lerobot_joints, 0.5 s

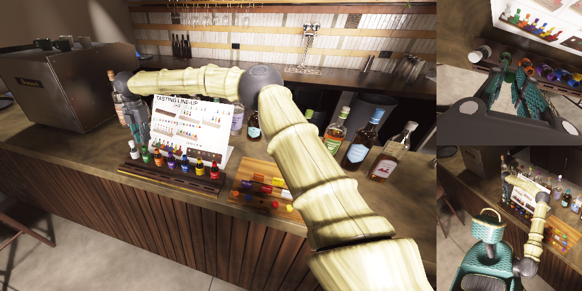R joints 108 8 70 67 114 83 -91, 871 109 166, -2 0 -100, -57 -82 1, 20. Torso joints 672. Base. Head -16 36. Camera 135 -23 616, 78 -22 -59, -27 -96 0
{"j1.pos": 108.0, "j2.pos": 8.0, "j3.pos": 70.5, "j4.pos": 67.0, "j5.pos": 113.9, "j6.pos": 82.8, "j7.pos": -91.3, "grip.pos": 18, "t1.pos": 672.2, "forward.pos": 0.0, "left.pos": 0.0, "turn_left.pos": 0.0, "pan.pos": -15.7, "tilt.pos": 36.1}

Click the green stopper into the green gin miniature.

{"j1.pos": 106.7, "j2.pos": 6.4, "j3.pos": 70.1, "j4.pos": 64.3, "j5.pos": 113.1, "j6.pos": 82.1, "j7.pos": -92.1, "grip.pos": 10, "t1.pos": 672.2, "forward.pos": 0.1, "left.pos": 0.0, "turn_left.pos": 0.0, "pan.pos": -15.7, "tilt.pos": 36.1}
